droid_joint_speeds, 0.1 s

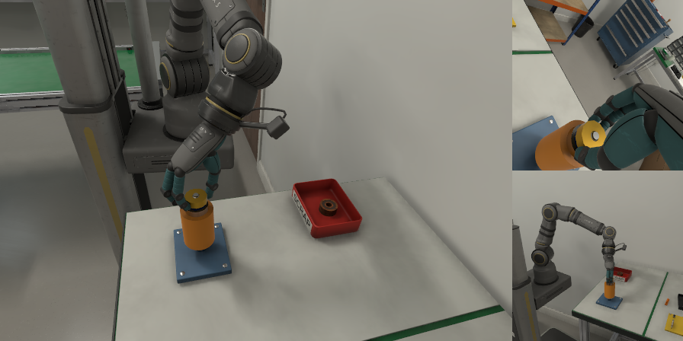R joints 64 12 -9 101 -38 65 96, 90 -429 135, 1 0 -100, -89 -46 -1, 27, tips 12 20 104, 18 59 105, 3 60 105. Torso joints 450. Camera 116 -794 467, 14 78 -61, 99 -14 4

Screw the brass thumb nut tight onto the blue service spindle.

[0.06, 0.87, -0.23, -1.24, 0.76, 1.36, 1.27, 0.85, 0.000, 0.000, 0.000, 0.000, 0.000, 0.000, 0.000, 0.000, 0.000, 0.000]
